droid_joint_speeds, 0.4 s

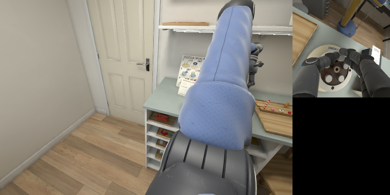R joints -7 120 -101 59 -55 104 -8, -70 -1017 184, 3 59 -81, 86 39 32, 4, tips 0 -16 176, 15 3 175, -15 18 178. Torso joints 623. Base. Head -60 32. Camera 96 -88 561, 43 -73 -53, -86 -51 0

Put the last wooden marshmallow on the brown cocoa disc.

[0.03, 0.00, -0.01, -0.01, -0.01, -0.01, -0.01, 1.00, 0.000, 0.000, 0.000, 0.000, 0.000, 0.000, 0.000, -0.003, -0.001, 0.000, 0.000, 0.000, 0.000, 0.00, 0.00]
